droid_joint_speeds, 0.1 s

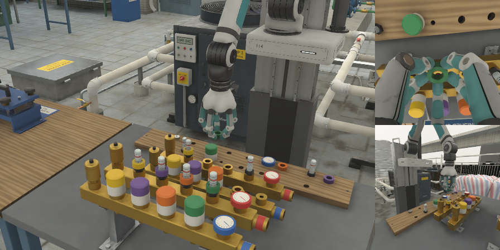R joints 3 40 106 0 34 -34, 578 -27 163, 0 0 -100, 86 51 0, 27, tips 0 -21 147, 21 -7 146, 13 18 147, -12 18 146, -20 -7 146. Torso joints 868. Base. Camera 1520 390 712, -78 -43 -45, -49 87 0

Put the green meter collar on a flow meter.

[-0.37, 0.08, -0.29, 0.03, 0.16, 0.20, 0.92, 0.000, 0.000, 0.000, 0.000, 0.000, 0.000, 0.000, 0.000, 0.000, 0.000, 0.000, 0.000, 0.000, 0.000, 0.000, 0.000, 0.000, 0.000, 0.00]
